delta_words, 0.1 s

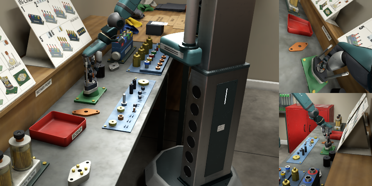R -181 554 1378, 1 100 -8, -92 -2 -39, 0, tips 16 38 124, 16 54 126, 7 45 63. Base. Camera 1472, 1 42 91, 100 -3 0

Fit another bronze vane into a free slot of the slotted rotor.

R left 3 down 18 tipaway 0 open 1t502512496i501489497m500500501 B500500500
